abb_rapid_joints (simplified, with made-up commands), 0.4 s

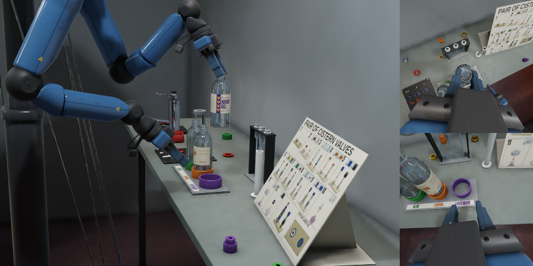R joints -15 -36 113 -13 -34 18, 353 -170 931, 70 6 -71, 9 -100 0, 44. L joints -36 20 116 -1 -106 1, 501 -86 1193, 41 -28 -87, -56 -83 0, 24. Torso joints 845. Base. Camera -9 -1713 1383, 26 94 -23, 97 -26 2
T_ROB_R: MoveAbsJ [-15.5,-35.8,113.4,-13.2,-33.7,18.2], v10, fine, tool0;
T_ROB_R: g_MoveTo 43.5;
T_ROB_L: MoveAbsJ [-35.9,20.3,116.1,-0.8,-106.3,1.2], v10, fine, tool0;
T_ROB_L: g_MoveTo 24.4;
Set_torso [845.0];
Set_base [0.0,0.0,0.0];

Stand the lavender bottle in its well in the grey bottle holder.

T_ROB_L: MoveAbsJ [-42.6,14.4,110.8,-0.5,-94.8,1.3], v300, fine, tool0;
T_ROB_L: g_MoveTo 16.7;
Set_base [-0.1,-0.2,0.0];
